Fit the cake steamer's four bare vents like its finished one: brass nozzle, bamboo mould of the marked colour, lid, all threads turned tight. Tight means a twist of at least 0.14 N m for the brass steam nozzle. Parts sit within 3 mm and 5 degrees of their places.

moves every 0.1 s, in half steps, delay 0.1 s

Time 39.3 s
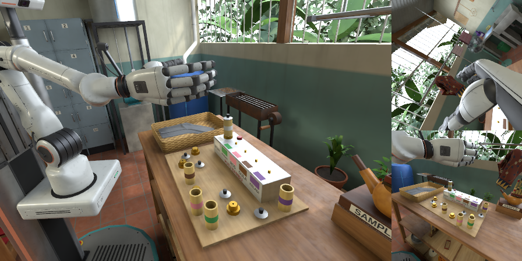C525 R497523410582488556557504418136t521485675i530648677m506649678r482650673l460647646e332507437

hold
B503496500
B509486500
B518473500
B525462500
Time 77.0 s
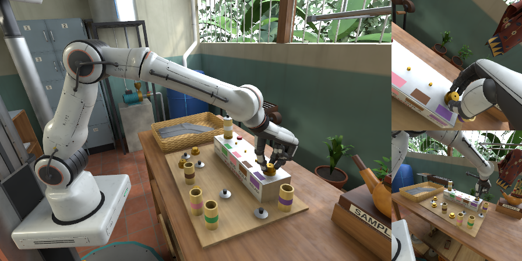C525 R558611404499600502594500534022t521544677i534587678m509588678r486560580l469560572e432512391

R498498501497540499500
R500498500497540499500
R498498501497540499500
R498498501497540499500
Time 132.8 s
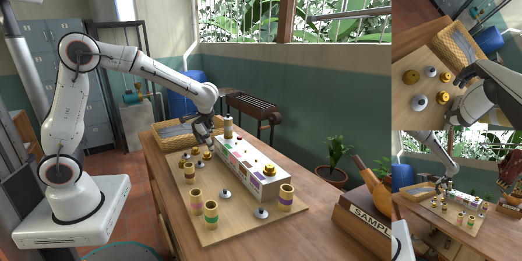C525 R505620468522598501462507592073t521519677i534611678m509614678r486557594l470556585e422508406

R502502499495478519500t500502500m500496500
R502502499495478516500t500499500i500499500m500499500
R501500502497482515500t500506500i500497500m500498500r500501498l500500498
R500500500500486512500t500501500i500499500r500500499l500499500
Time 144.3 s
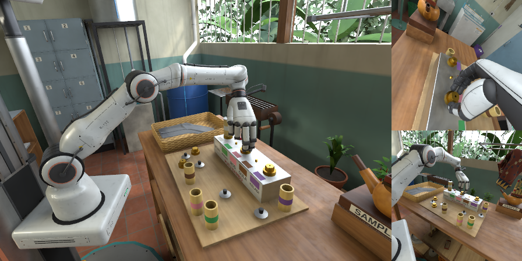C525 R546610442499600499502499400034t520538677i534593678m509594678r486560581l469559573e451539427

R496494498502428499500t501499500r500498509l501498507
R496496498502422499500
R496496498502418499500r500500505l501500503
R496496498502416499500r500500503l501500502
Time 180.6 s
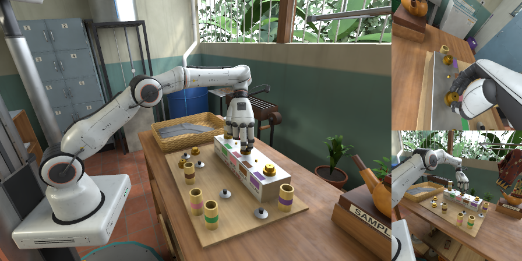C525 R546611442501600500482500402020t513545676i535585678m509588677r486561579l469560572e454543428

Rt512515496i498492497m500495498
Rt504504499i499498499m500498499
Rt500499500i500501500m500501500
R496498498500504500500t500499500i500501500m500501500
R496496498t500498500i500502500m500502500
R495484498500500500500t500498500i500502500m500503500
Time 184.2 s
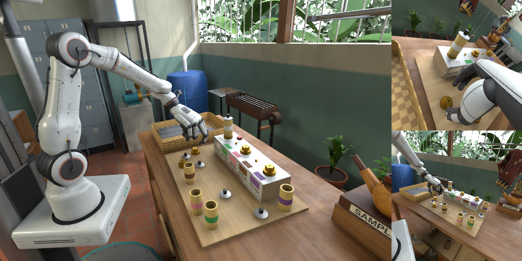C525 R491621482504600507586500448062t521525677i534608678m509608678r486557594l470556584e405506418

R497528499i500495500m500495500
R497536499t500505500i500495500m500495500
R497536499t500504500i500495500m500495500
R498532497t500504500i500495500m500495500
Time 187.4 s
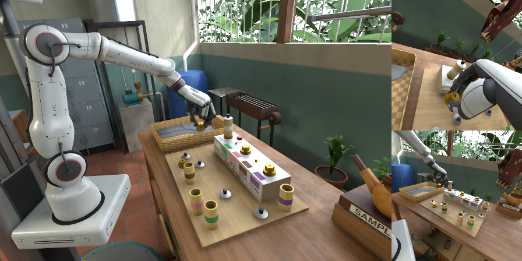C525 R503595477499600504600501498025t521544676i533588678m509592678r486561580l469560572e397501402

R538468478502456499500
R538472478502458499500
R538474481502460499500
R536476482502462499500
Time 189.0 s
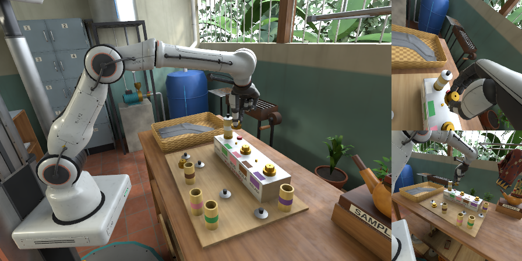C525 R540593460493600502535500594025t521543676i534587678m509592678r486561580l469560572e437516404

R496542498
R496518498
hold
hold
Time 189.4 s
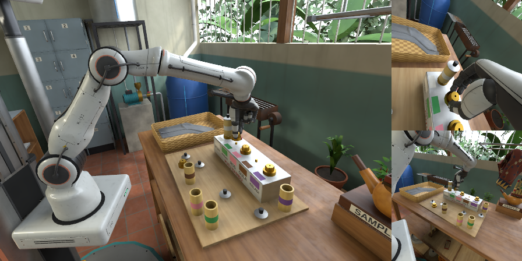C525 R539605460493600502536500593025t521543676i534587678m509592678r486561580l469560572e438517404

hold
R499496498
hold
R499502498
R497510499
R497518499
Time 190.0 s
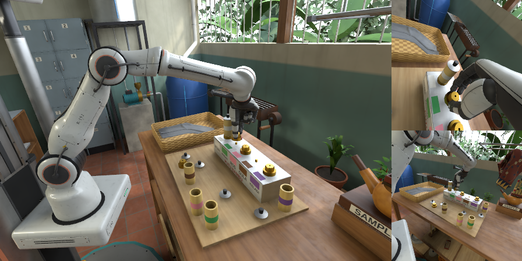C525 R540605460493600502536500593025t521543676i534587678m509592678r486561580l469560572e438517404

R497520499
R499518498
R499512498502504499500
R496504498502518499500
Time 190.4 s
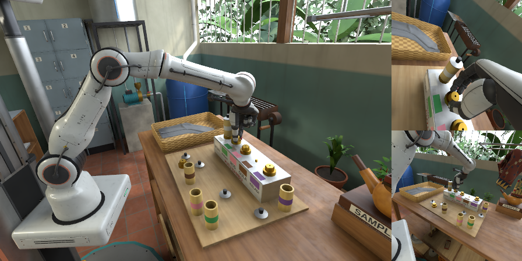C525 R540610461493600502536500593025t521543676i534587678m509592678r486561580l469560572e440518404

R499498498500534500500t503515497m500498500
R499498498500550500500
R499498498499560498500
R497498499499560498500
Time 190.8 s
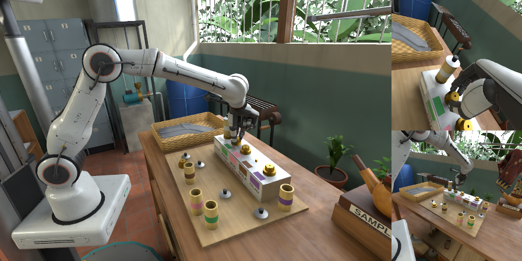C525 R539610460493600504557500582023t521543677i534587678m509587676r486561580l469560572e434514404

R497498499499552498500
R497498499499546498500
R497498499499542498500
R499498498499540498500
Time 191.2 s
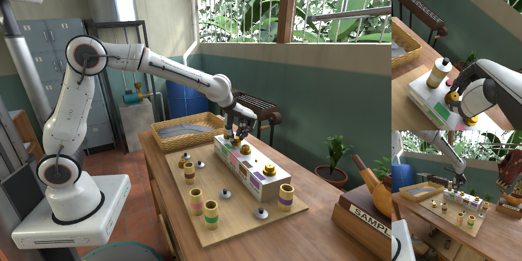C525 R539610460496600506585500552023t521544677i534587678m509588677r486561580l469560572e425509405

R499498498499540498500
R499498498498538501500
R497498499498536501500
R497500499499540498500
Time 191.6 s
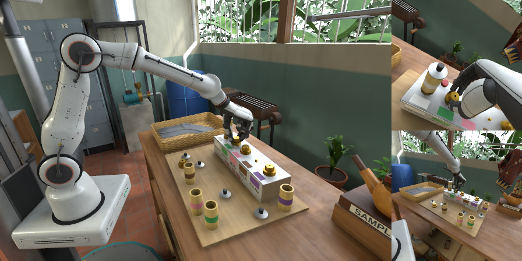C525 R539610460498600508597500525023t521544677i534587678m509588677r486561580l469560572e421508406

R497500499499542498500
R500498500498548501500
R500498500498554501500
R499498498497562499500
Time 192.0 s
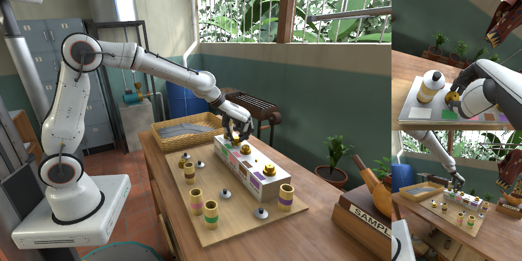C525 R539610460500600508600500492023t520544677i534587678m509588677r486561580l469560572e420508409

R499498498497576499500
R499498498498576501500
R499498498498564501500
R499498498498542501500
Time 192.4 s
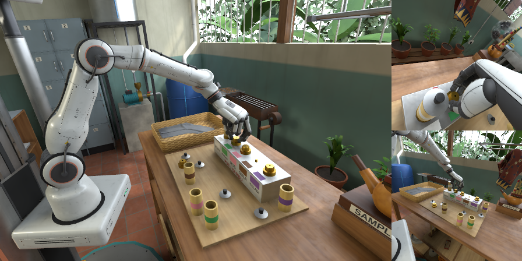C525 R539610461504600506582500443023t520544677i534587678m509588677r486561580l469560572e424512417

R499498498500520500500
hold
hold
R501500497498500501500t502509498i499495499m500498500
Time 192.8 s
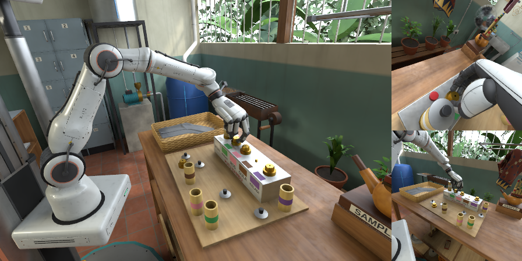C525 R539610461505600505570500429023t520544677i534587678m509588677r486561580l469560572e428515421

Rt500501500i500499500m500499500
R499500498500502500500t500499500i500501500m500501500
R499500498500498500500t500499500i500502500m500502500
R499500498500482500500t500499500i500503500m500503500
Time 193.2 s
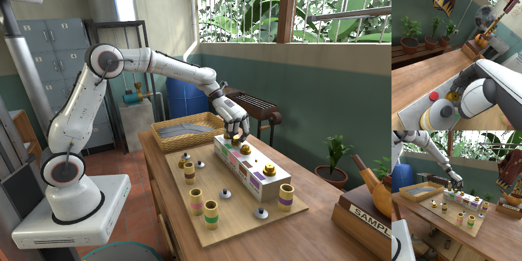C525 R539610461505600505570500428025t520542677i534588678m509588677r486561580l469560572e428515421

R498498497500464500500t500498500i500503500m500504501
R498496497502440499500t501493499i500506500m500509501r500499502l501498503
R498494497502424499500i500506500m500511501r500495505l501497504
R498494497502424499500t501496499m501511501r500497508l501497508
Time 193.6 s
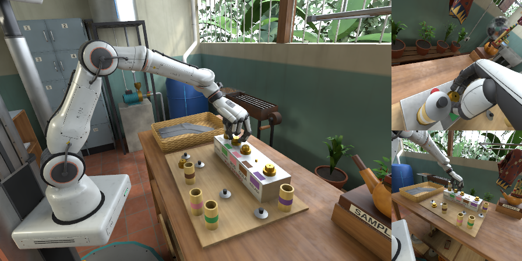C525 R539611461503600505586500449031t520539677i534592678m508591676r486561580l469559573e424512417

R498494497502434499500t501500500m500502501r500499505l500499505
R498496497502442499500m500497500r500500504l500499504
R500496496503450498500m500496500r500500503l500500502
R500496496503456498500l501500502
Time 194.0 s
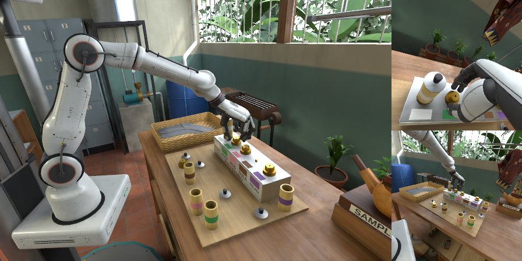C525 R539610461499600506600501498041t521536676i534596678m509599678r486557588l469556580e420508409

R500494496502460499500r500500503l501500502
R501496497502462499500r500500503l501500502
R499496498502464499500r500500503l500500502
R499498498503462501500l500500502
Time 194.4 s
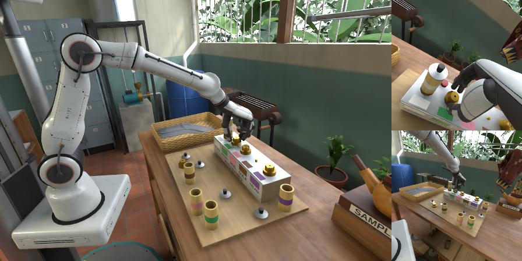C525 R539610460498600506596500529039t521536677i534596678m509597678r486557591l470556583e421508406

R499496498503460501500
R499498498503456501500
R499496498503454501500
R499496498503450501500
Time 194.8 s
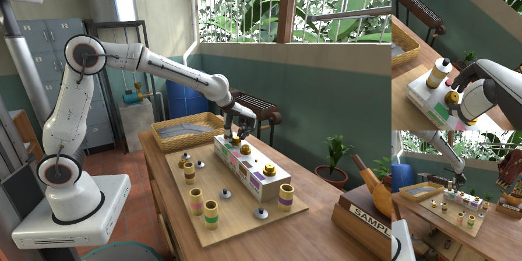C525 R539610460496600505582500557039t521536677i534596678m509597678r486557593l469556584e425509405

R500496500503440501500
R500498500503438501500
R500498500503446501500
R497498499501460502500
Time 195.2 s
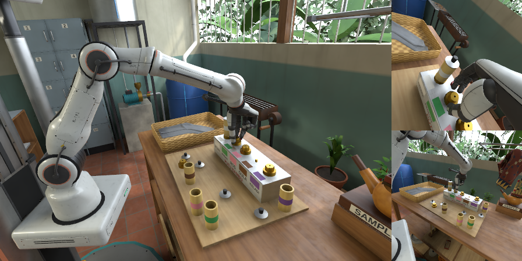C525 R540610461495600503547500588039t521536677i534596678m509597678r486557593l469556584e437516404

R497496499501480502500
R498498497501494502500
R498496497
hold
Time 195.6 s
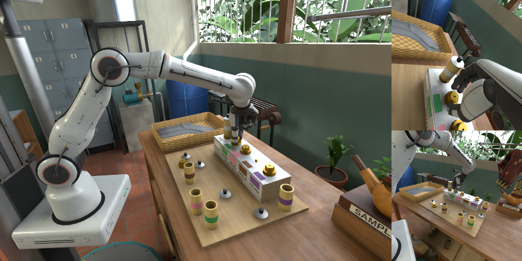C525 R540610461494600502534500594039t521536677i534596678m509597678r486557593l469556584e440518404

hold
hold
R497498499
R496498500
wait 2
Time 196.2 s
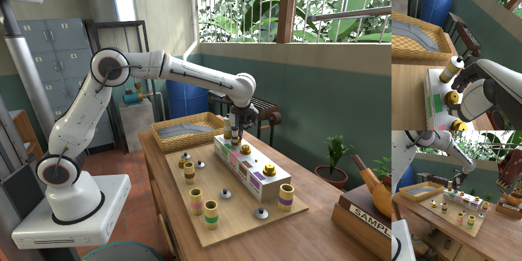C525 R539610461494600503534500594039t521536677i534596678m509597678r486557593l469556584e440518404

R500498496t500501500i500499500
Rt500505500i500495500m500496500
hold
R498498497500502500500t500504500i500495500m500496500
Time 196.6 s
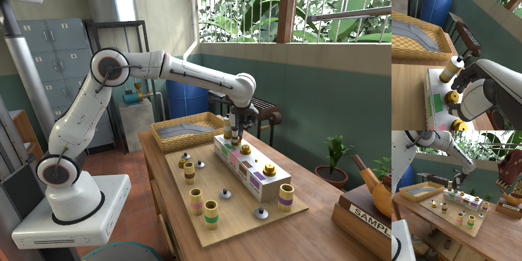C525 R539610460494600503534500594034t522539677i534594678m509595678r486557593l469556584e440518404

Rt500504500i500495500m500496500
R499498498500502500500t500504500i500495500m500496500
Rt500504500i500495500m500496500
Rt500499500i499500500m500496500
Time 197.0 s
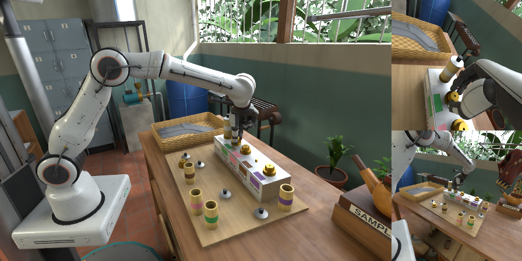C525 R540610460494600503536500593026t522542677i534589678m509590678r486557593l469556584e439518404

R496498498500502500500m500496501
R496498498500504500500t500504499i499497499m500499500
R498498497500518500500t500510498i499493499m500497499r500500498l501500498
R498500497500534500500t501516496i499491498m500495497r500500496l501501496
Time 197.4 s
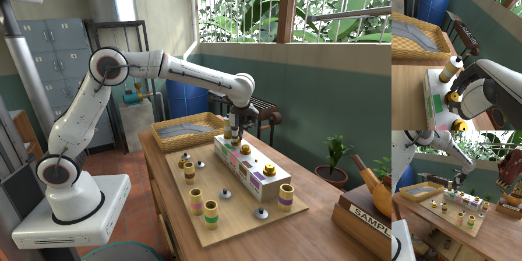C525 R540610460494600503539500592025t522542677i534588678m509589678r486557593l469556584e439518404

R496500498500550500500t501516496i499491498m499493497r500500496
R496498498500560500500t502516496i499491497r500500496l501501496
R496498498499558498500r500500496l501501497
R496498498499552498500i498491497r500500496l501501497
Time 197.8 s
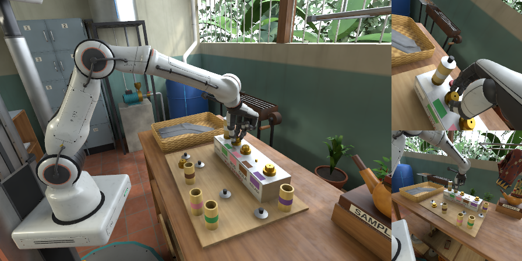C525 R539610460494600506575500567022t520544676i534587678m508588678r486557588l470557579e428511404

R497498499499546498500t503515496r499501496l500501497
R497498499499542498500r499501496l500500497
R496498498499538498500r500501496l500500497
R497498499497536499500r500501496l500501497
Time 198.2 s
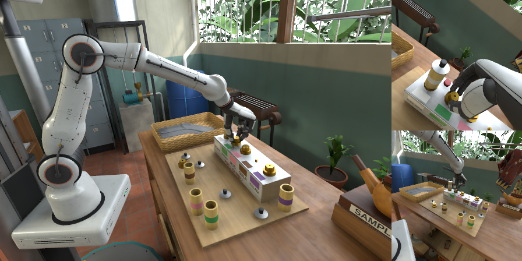C525 R539610460496600507591500542022t520544677i534587678m508588678r486558583l470558576e423509405

R497498499497536499500
R497498499499538498500t503515496i498490497r499502498l500501498
R497498499500540500500
R497498499500542500500
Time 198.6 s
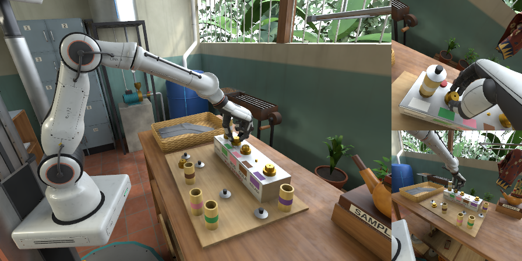C525 R539610460499600508599500515022t520544676i534587678m508588678r486559580l469559573e420507407

R497498499498546501500t504515496r500502499
R497498499497554499500
R497498499497560499500
R497498499498572501500
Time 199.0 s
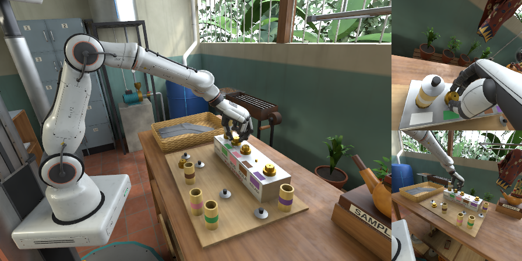C525 R539610460502600507597500478022t521544676i534587678m508588678r486561579l469559572e420508410

R497498499498576501500
R497498499498564501500
R497498499498544501500
R497498499498522501500
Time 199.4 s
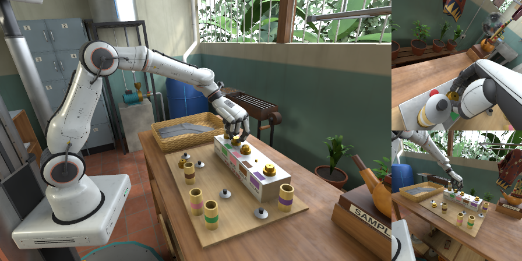C525 R539610460505600506575500434022t521544677i534587678m508587677r486561579l469559572e425513419

hold
Rm501496498
Rt503511497i498492498m501498499
Rt502507498i499495498
Rt500502500i500499500m499499500
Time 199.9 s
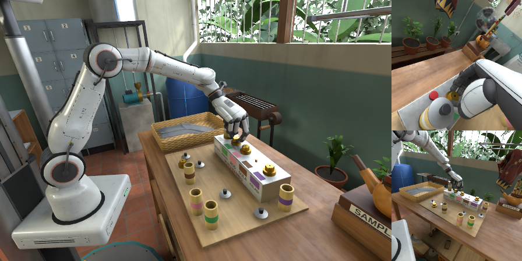C525 R539610461505600505572500430023t521544677i534588678m509588678r486561579l469559572e427515421

R498498497500502500500t500499500i500501500m499500500
Rt500499500i500501500m499501500
R499498498500496500500t500498500i500502500m500502500
R499498498500480500500t500498500i500502500m500503500
R498498497502460499500t500494500i500508500m500507500r500499502l500499502
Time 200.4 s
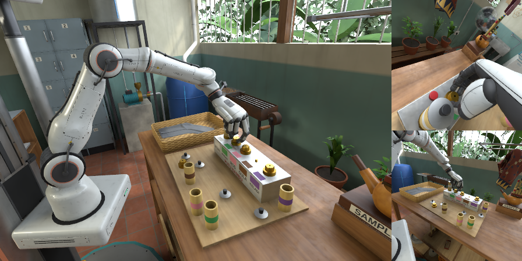C525 R539610460505600504572500431026t521542677i534589678m508589678r486561579l469559572e427515421

R498498497502436499500m501506500r500495505l501496504
R500498496502422499500i500505500m501505500r500499507l501497507
R498496497502428499500t501499500r500499505l501499504
R498496497502438499500r500502507l501500503
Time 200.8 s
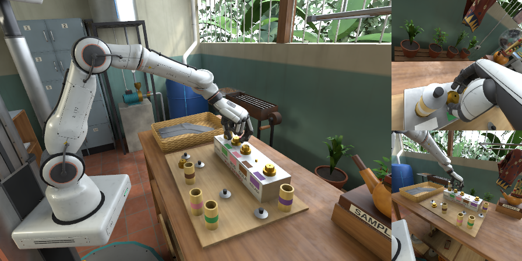C525 R539611460502600506595500467039t521536677i534597679m509596678r486558584l469556576e422510413

R499496498502446499500l501500502
R500496496502454499500l500500502
R500496496502458499500r499499502l500500502
R500496496502460499500l500500502
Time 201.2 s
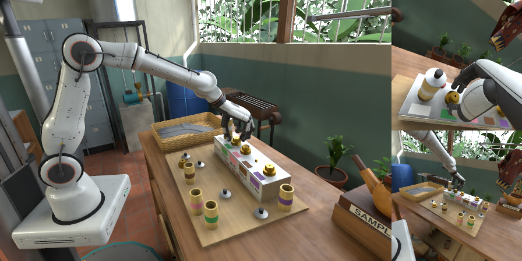C525 R539611460499600506600500509040t521536677i534597679m509597678r486559591l470556580e420508408

R501496497503462501500r500499502l501500502
R500496496503462501500r500499502l501500503
R499498498503462501500
R499498498503460501500r500499501
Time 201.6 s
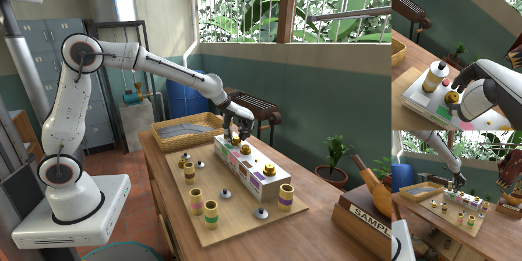C525 R539610460497600505593501538040t521536677i534597679m509597678r486558593l470556583e422508406

R499498498503456501500
R499496498503452498500
R499496498502446499500
R499496498503440501500
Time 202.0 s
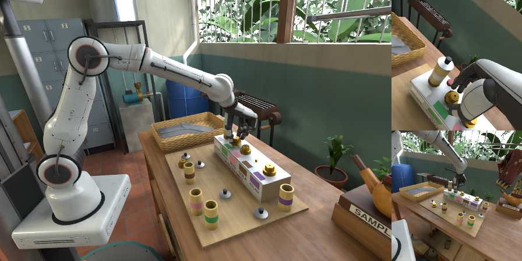C525 R539611460496600504575500566040t521536677i534597679m509597678r486557594l470556584e427510404

R501498497504440502500
R499498498504448502500
R499498498501464502500
hold
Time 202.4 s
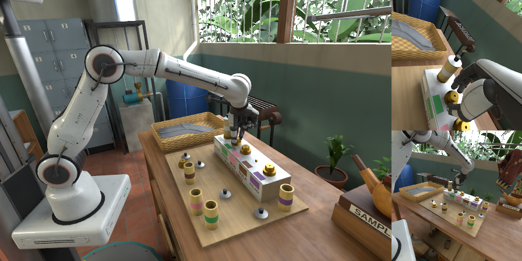C525 R539610460494600503541500591040t521536677i534597679m509597678r486557594l470556584e438517404

R499498498501496502500
hold
hold
Rt500506500i500493500m500495500
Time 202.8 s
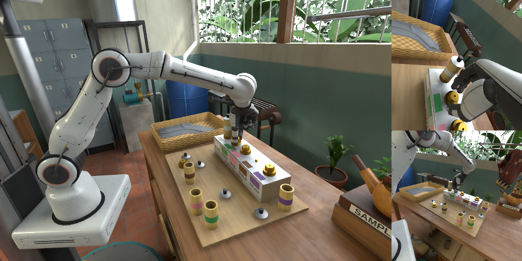C525 R540610460493600502533500594040t521536677i534597679m509597678r486557594l470556584e440519404

R497500499500502500500
Ri499493499m500495500
Rt500505500i499493499m500499500
R496498498500502500500t500501500i500494500
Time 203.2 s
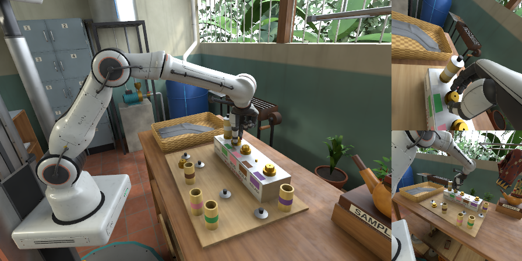C525 R540611461493600502534500594029t522541677i534590678m509593678r486557594l470556584e440519404

Ri500501500
Rt500506498i499499499m500496499r500500499l500500499
R498498497500502500500t501512497i499496498m500493498r500500496l500500496
Rt501515496i499493498m500491497l501501496
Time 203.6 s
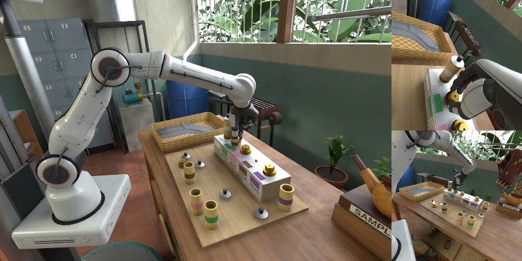C525 R539611460493600502535500594027t521542677i534589678m509593678r486557594l470556584e440518404

R499498498500504500500r500500496l501501496
R499498498500518500500i499493498m499490496r500500496l501501497
R496496498500536500500t502514496r500500496l501501497
R496496498499550498500r500501496l501501497
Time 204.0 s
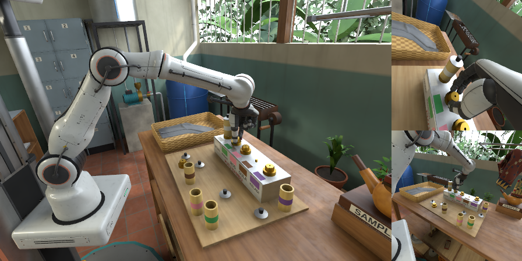C525 R539611461493600503541500591025t521543676i534587678m509593678r486557589l470557579e438517404

R496498498499560498500m500490497r500501496l500501497
R496496498499560498500
R496498498499552498500r500501496l500501497
R496498498497548499500
